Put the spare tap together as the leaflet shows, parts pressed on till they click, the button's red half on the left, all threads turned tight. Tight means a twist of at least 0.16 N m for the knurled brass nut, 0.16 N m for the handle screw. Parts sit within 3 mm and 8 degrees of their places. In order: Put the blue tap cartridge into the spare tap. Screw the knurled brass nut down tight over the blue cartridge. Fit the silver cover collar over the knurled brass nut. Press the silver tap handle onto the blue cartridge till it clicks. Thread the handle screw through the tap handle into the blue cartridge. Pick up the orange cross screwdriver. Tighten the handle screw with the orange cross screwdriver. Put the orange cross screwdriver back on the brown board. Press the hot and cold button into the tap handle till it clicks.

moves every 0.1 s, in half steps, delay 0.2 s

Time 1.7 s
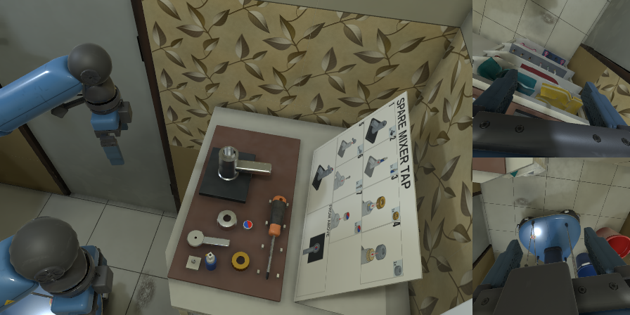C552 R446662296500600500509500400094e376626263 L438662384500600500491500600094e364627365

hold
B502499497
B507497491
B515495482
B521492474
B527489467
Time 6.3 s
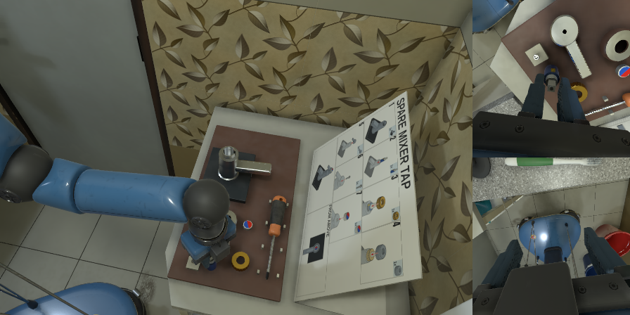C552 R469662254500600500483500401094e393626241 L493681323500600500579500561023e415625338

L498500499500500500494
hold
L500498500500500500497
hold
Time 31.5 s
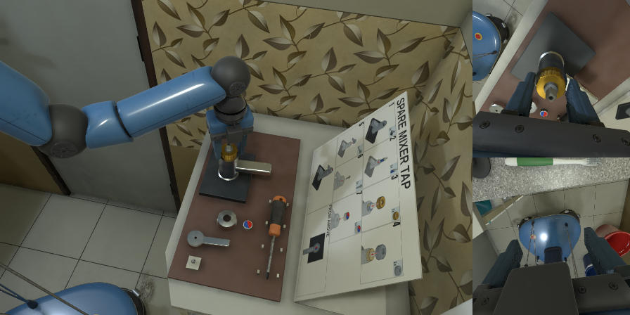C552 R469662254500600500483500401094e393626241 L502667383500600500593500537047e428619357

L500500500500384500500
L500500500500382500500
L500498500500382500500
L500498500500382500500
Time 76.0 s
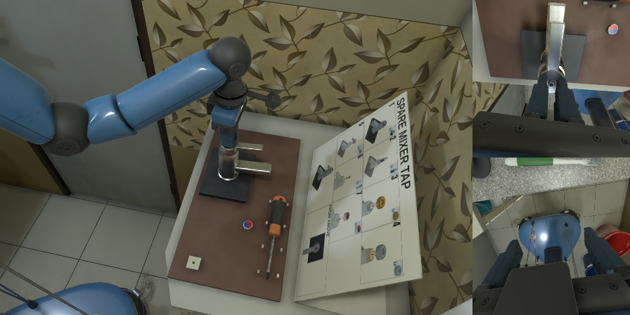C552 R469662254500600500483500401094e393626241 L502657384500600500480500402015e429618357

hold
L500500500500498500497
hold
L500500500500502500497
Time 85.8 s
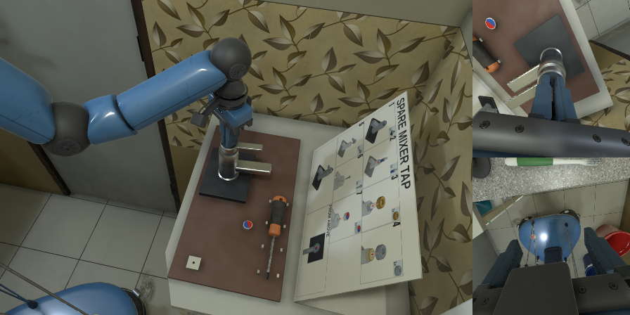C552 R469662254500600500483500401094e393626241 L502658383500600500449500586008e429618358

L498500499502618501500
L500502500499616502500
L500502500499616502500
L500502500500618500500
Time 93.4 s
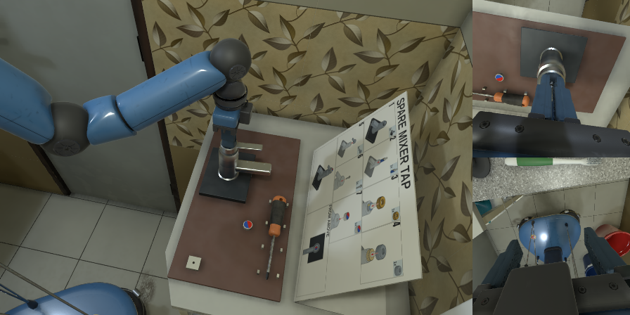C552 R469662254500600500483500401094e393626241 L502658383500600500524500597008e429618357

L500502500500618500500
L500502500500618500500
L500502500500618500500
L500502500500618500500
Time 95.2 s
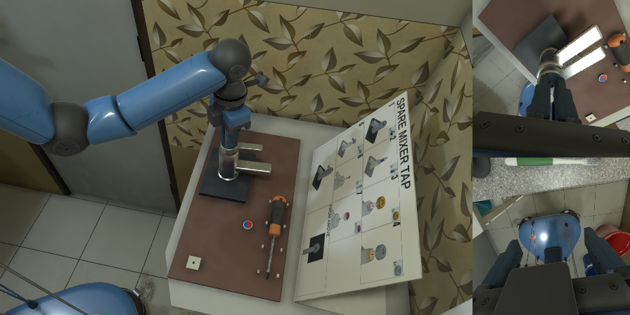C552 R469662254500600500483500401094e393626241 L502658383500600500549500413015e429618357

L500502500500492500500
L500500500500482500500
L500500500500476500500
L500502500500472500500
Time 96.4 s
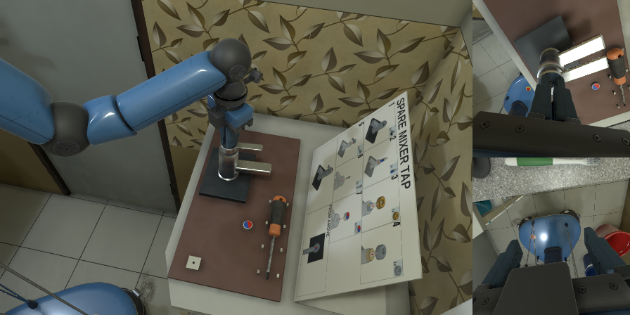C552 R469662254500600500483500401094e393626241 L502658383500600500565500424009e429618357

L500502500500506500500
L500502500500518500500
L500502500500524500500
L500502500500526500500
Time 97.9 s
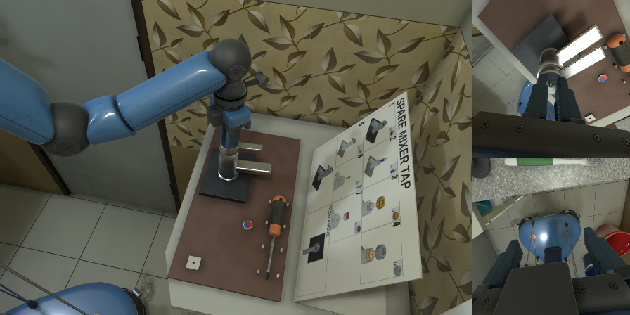C552 R469662254500600500483500401094e393626241 L502658383500600500549500413023e429618357

L503482497500486500500
L509472492502468501526
L514474488502448501500
L518480483502428501500
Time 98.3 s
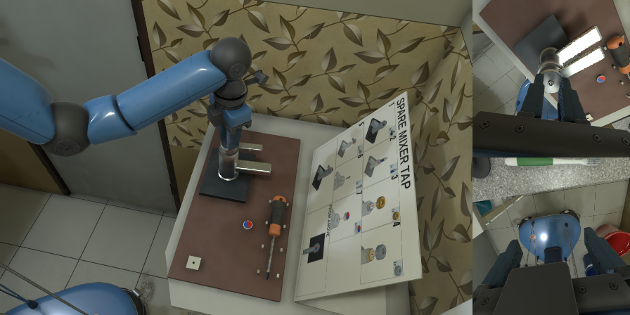C552 R469662254500600500483500401094e393626241 L503656383500600500554500416024e429618357

L522486478501412503500
L525488474499404502500
L525492474500400500500
L523496474501400503500
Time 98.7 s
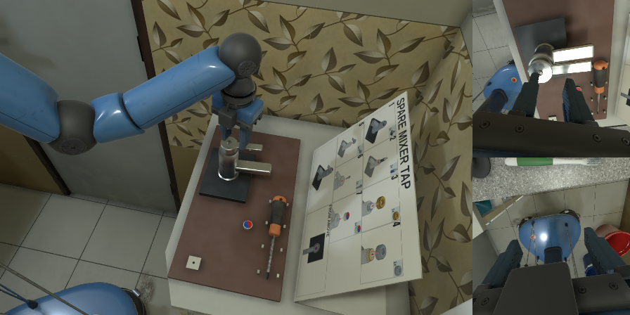C552 R469662254500600500483500401094e393626241 L506652380499600501584502445037e434616357

L522500476499400502500
L525502474499400502500
L525504474499400502500
L525506474497400501500
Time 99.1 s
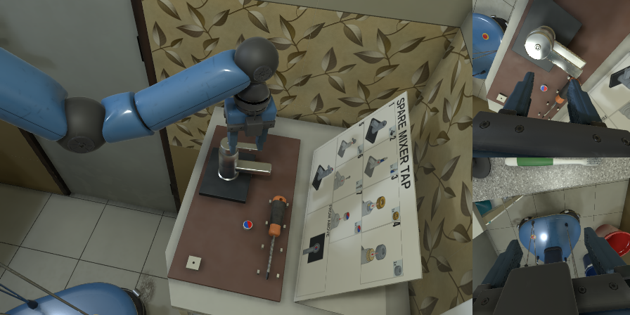C552 R469662254500600500483500401094e393626241 L512651374497600499596503527050e439613355

L525508474498400499500
L526512472500400500500
L526516472497400501500
L527518475496402499500
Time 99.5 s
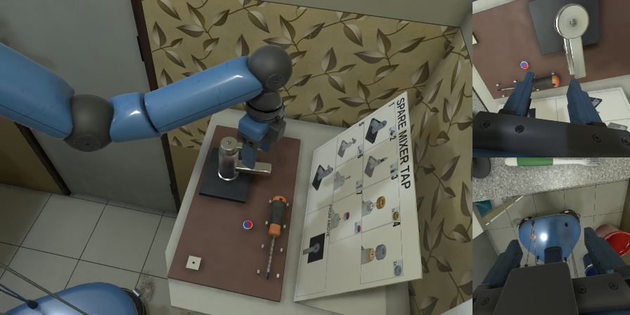C552 R469662254500600500483500401094e393626241 L518652368498600496551504586050e442610354

L527520475498400499500
L525526474498400499500
L526532477499400497500
L526540477499402497500
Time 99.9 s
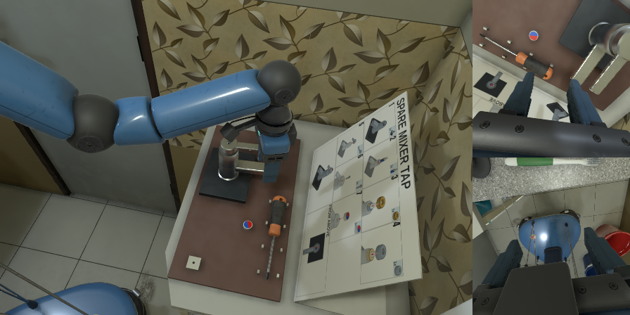C552 R469662254500600500483500401094e393626241 L524657362501600494478506597050e445609353

L524548476499404497500
L521560479499416497500
L518568485499434497500
L511566491501454498500
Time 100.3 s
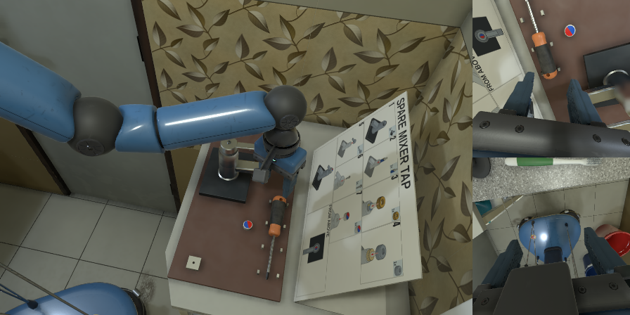C552 R469662254500600500483500401094e393626241 L529666357506600496418507557050e446608350

L506554495501474498500
L503532499501488498500
L500512500
L498502499
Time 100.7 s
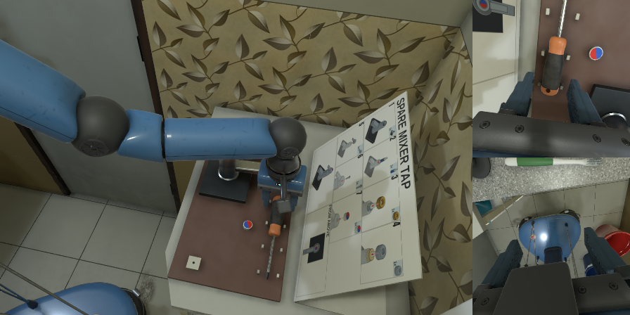C552 R469662254500600500483500401094e393626241 L532680354508600498403508523050e449606348

hold
hold
L501514498
L501528498498502499500
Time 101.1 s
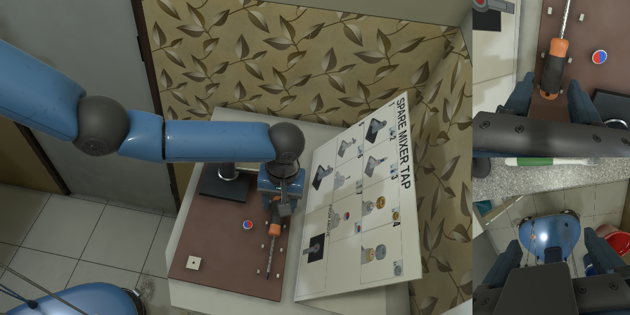C552 R469662254500600500483500401094e393626241 L532681354508600499403508521050e449605348

L501532498
L500530500
L498524499
L498516499500500500495
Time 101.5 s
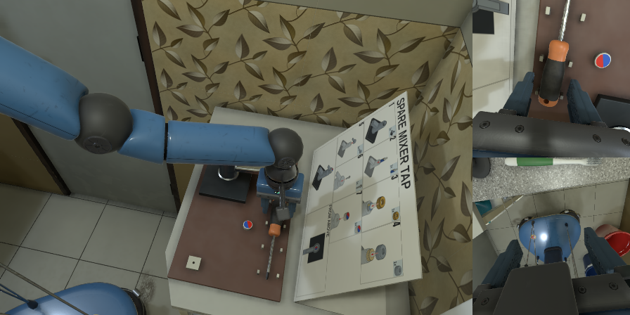C552 R469662254500600500483500401094e393626241 L532686354509600498403509522050e451604349

L500508500
hold
hold
hold
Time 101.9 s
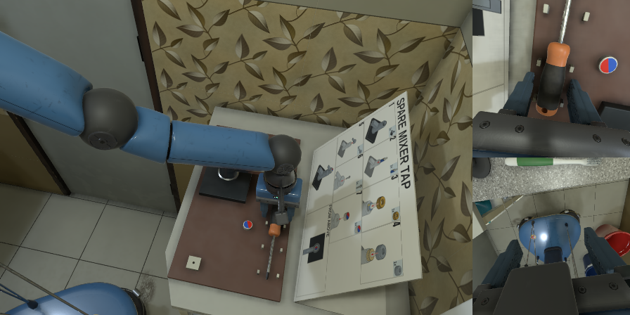C552 R469662254500600500483500401094e393626241 L532690354509600498403509522050e453602349

L500498500500500500495
hold
L500500500500500500495
hold
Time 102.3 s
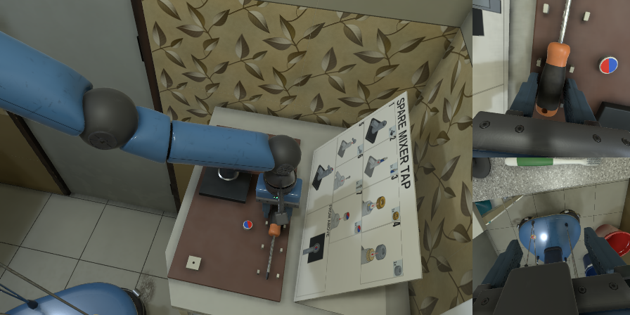C552 R469662254500600500483500401094e393626241 L532690354509600498403509522040e453602349

L498500499500500500495
hold
L500498500
hold
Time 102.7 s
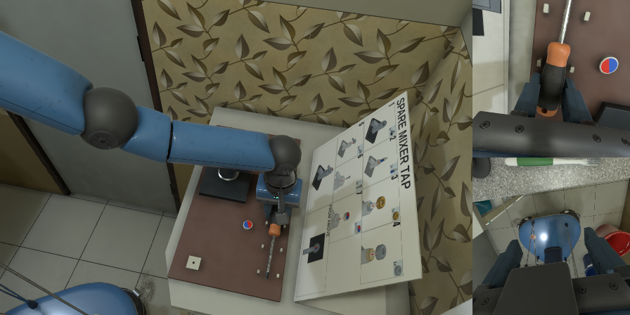C552 R469662254500600500483500401094e393626241 L532691354509600498403509522034e453602349

L500498500500500500495
hold
hold
L499474504502500501500
L498446508506500500500
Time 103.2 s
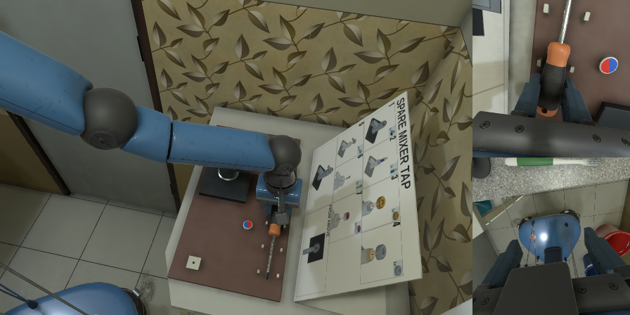C552 R469662254500600500483500401094e393626241 L532690354509600498403509522033e453602349

L491422522516500497500
L482406536525498495500
L477396547533496494500
L472390554542496494500
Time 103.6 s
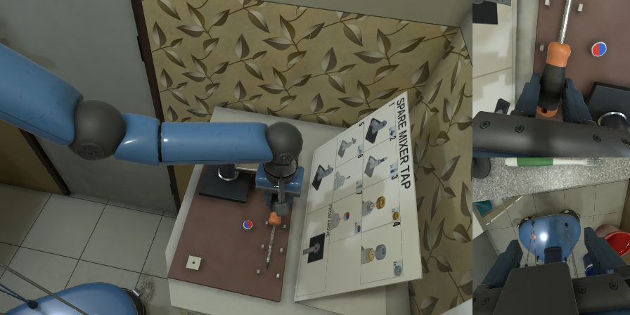C552 R469662254500600500483500401094e393626241 L531678358510599506403509523033e447607348

L467388557548496494500
L465386556552494494500
L462388553557492493500
L460392548559492494500
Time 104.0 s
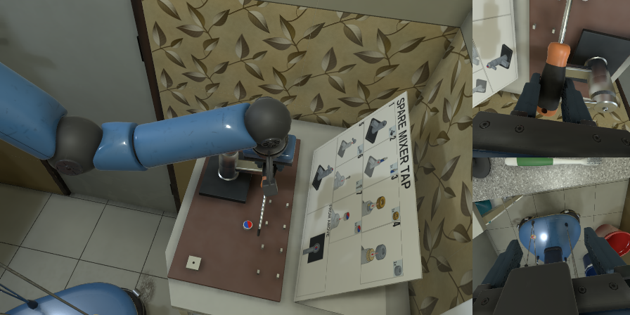C552 R469662254500600500483500401094e393626241 L524653369515591538403507522033e438614345

L457398543561492494500
L457406537561494492500
L457418528563494493500
L459430525563492495500
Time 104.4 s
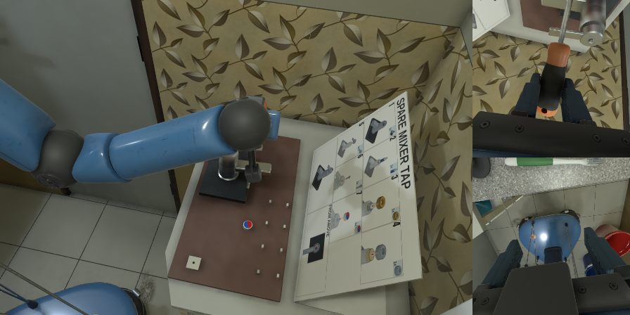C552 R469662254500600500483500401094e393626241 L517633378516570569402503519033e432618341

L460442521561492494500
L464456516557492493500
L472478510548494494500
L482496505533496496500
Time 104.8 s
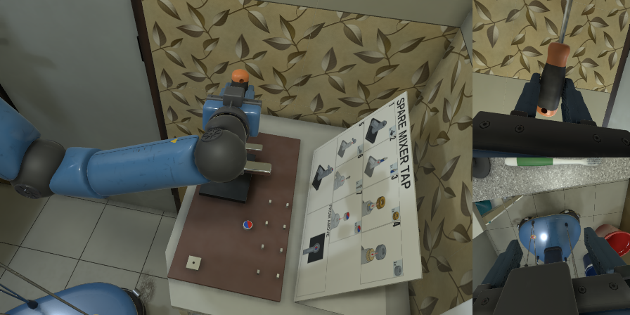C552 R469662254500600500483500401094e393626241 L506616384514526595401500514033e423622339

L489502503517498499500
hold
L500500500
hold
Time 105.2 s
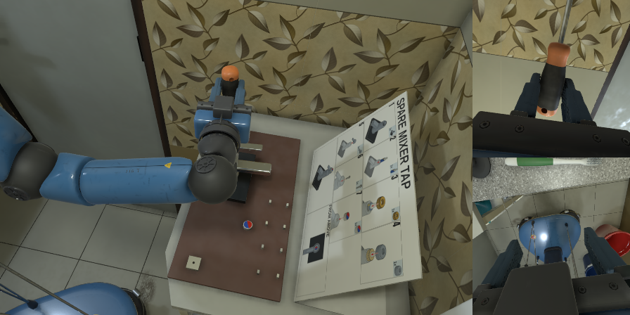C552 R469662254500600500483500401094e393626241 L502615385511506599401500511033e418624339

hold
L500504500500500500507
L501510498
L501512498
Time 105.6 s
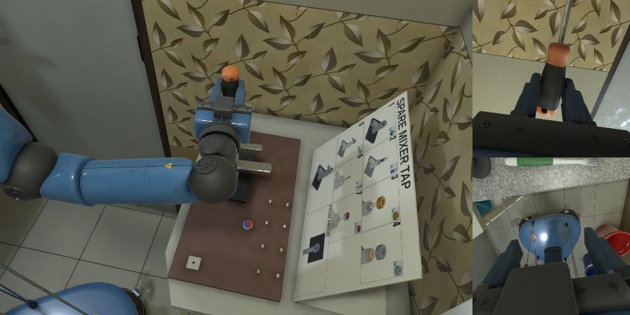C552 R469662254500600500483500401094e393626241 L503615385511506599401500511033e418624339

L500510500
L498506499
hold
L500502500
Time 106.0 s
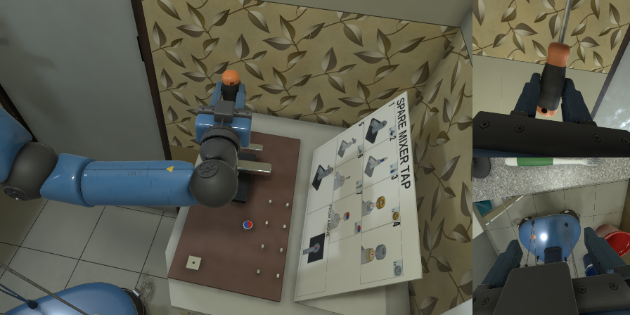C552 R469662254500600500483500401094e393626241 L503617385511506599401500511033e418624339

hold
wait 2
L500502500500510500500
L500502500500522500500
L502502501498530499500
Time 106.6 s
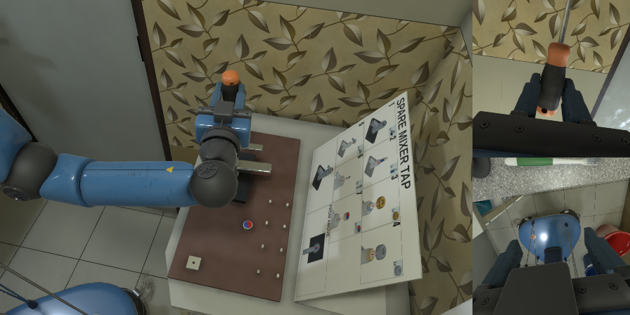C552 R469662254500600500483500401094e393626241 L503617385512505599401500512033e418624339

L502502501497534501500
L502502501499536502500
L503502499499538502500
L503502499500538500500
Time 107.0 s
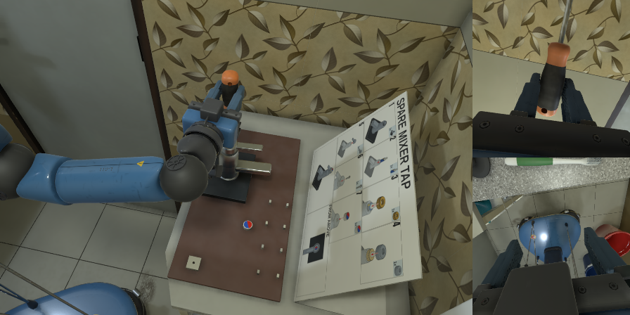C552 R468662254500600500483500401094e393626241 L503617385535506594406500535033e406627341

L501502498500536500500
L501504498499536502500
L503504499499538502500
L503504499499538502500
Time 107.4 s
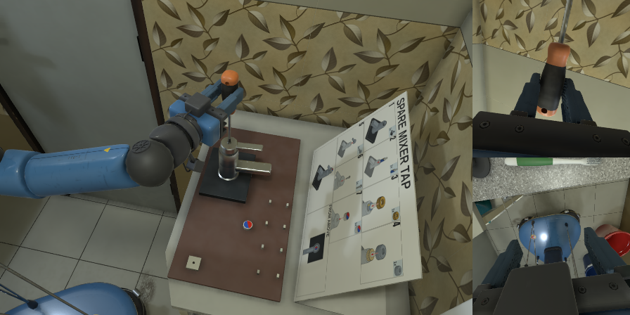C552 R468662254500600500483500401094e393626241 L503617385559505581419501559033e392629343

L501504498499536502500
L501504498499536502500
L501504498499536502500
L501504498499532502500
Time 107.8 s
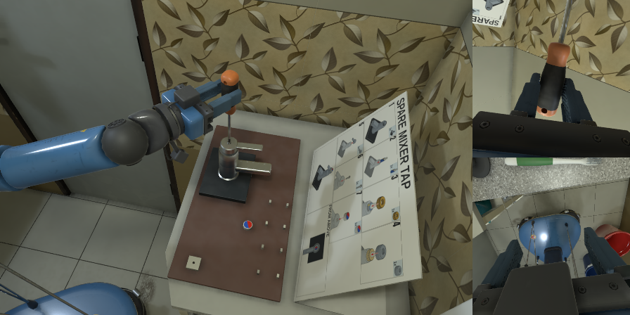C552 R468662254500600500483500401094e393626241 L504617384577505564436500577034e380628343

L501504498499528502500
L499504497501524503500
L499504497501520503500
L501504498499518502500
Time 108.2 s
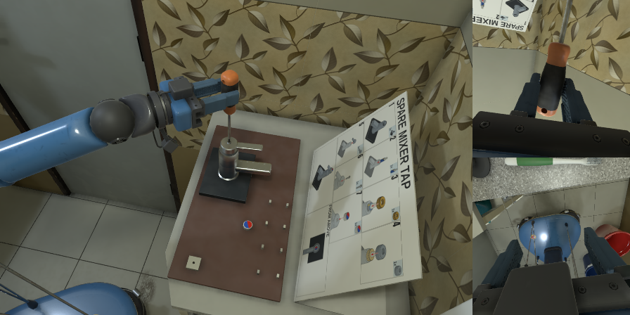C552 R468662254500600500483500401094e393626241 L504617384591506541459500591034e375628340

L501504498499520502500
L500504500499522502500
L501504498499524502500
L501504496502526501500
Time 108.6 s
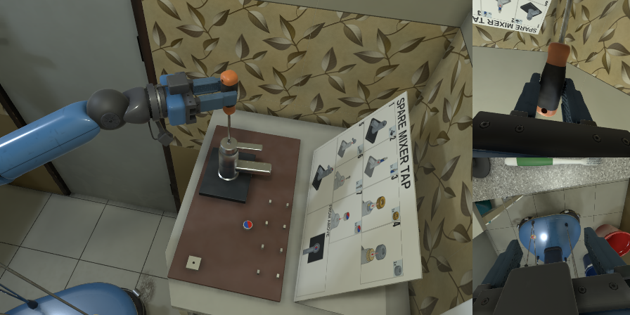C552 R469662254500600500483500401094e393626241 L504617384596506528472501596034e374627337

L501504496502530501500
L503504497501536503500
L503504497499538502500
L501504496500538500500
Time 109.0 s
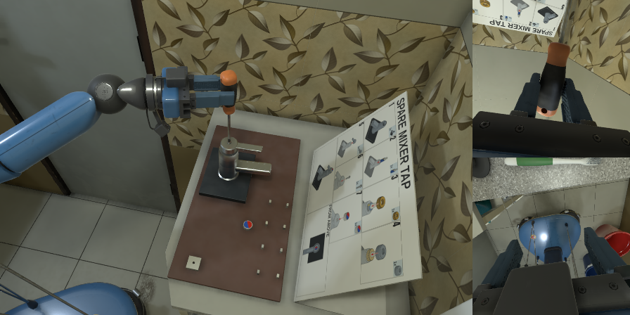C552 R468662254500600500483500401094e393626241 L504617383599505512488500599034e377628336

L499502496500536500500
L499502496500532500507
L501502496500522500500
hold
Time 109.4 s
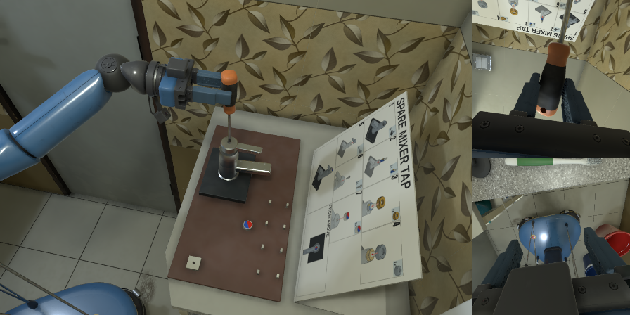C552 R468662255500600500483500401094e393626241 L503618383599506484516500599034e385629340

hold
hold
hold
hold
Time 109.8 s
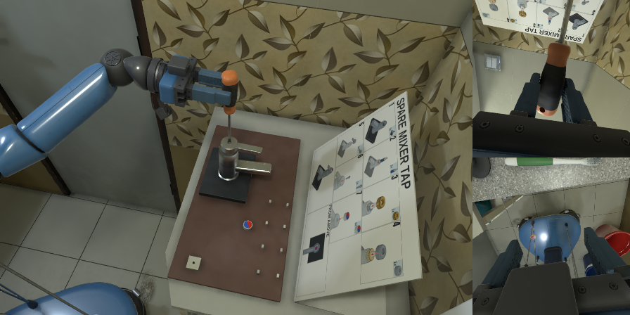C552 R469662254500600500483500401094e393626241 L504618383597505478522499598034e388629343

L509486492501500504505
L518474483501494511500
L534480471501484517500
L546498462503476524500
L551508458502472528500
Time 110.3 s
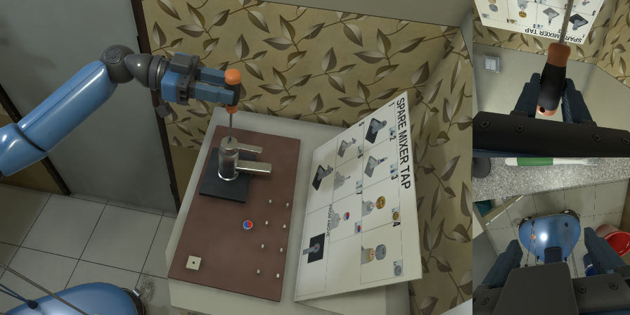C552 R469662255500600500483500401094e393626241 L506615381598510480520500598034e389629343

L552518462501470530500
L554528469499468531500
L557536472496466532500
L563548474492460539500
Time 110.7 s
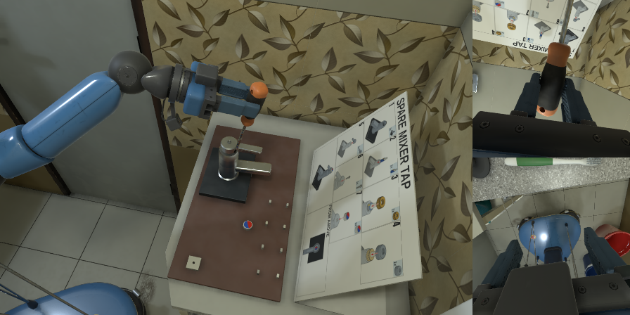C552 R469662254500600500483500401094e393626241 L515616373596527497503501600033e392629344

L564560476488454544500
L559568481484452545500
L549576486478452541500
L535582490473452540500
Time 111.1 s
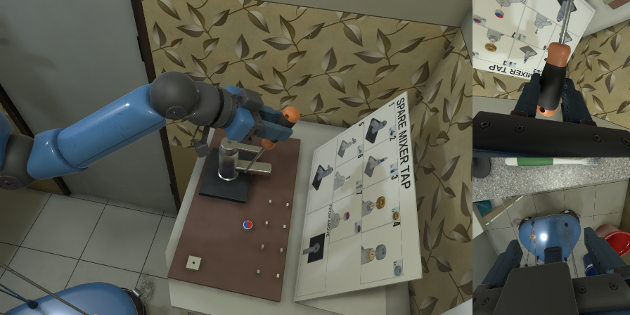C552 R469662255500600500483500401094e393626241 L531628366579556523470502595033e411626345

L523586493469452536500
L511590493466454533500
L499596489463454530500
L488600486462454528500
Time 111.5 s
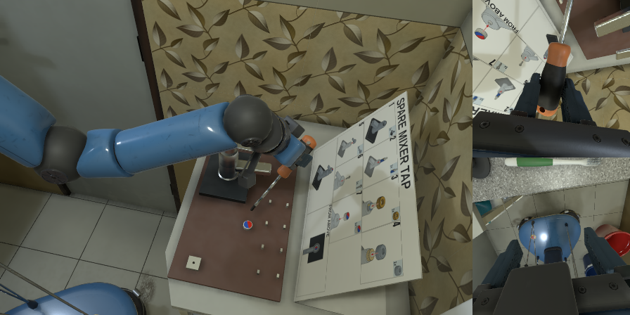C552 R469662254500600500483500401094e393626241 L540646364547582534437505577033e434617343

L479604479459454525500
L473604473458454518500
L472598470462460513500
L473580473470470507500
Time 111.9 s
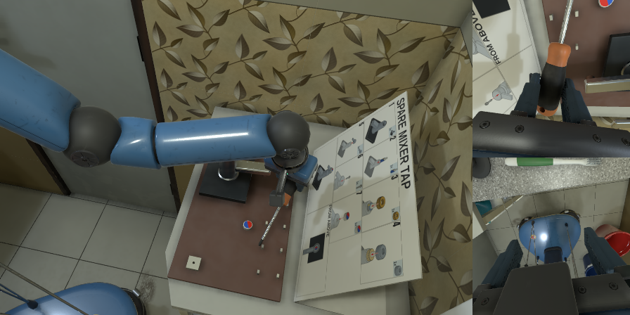C552 R469662254500600500483500401094e393626241 L538668360518597519413507548033e447608346

L481560479480480504500
L491542489489490501500
L495528496
L498514499500500500500
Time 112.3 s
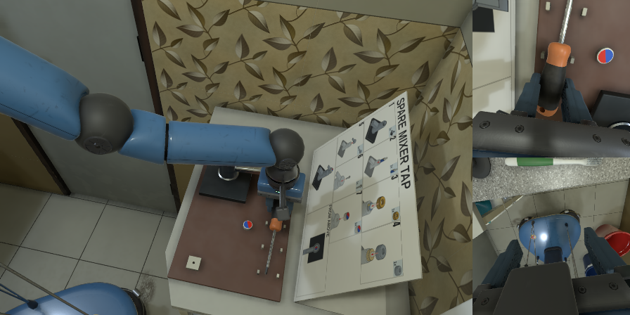C552 R469662254500600500483500401094e393626241 L533686355509600500403509524033e452603348

L500502500
hold
hold
L500502500500500500517
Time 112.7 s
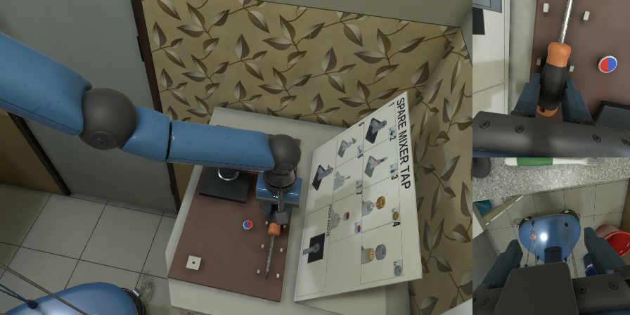C552 R468662254500600500483500401094e393626241 L532690354509600498403509522033e453602349

hold
hold
hold
hold
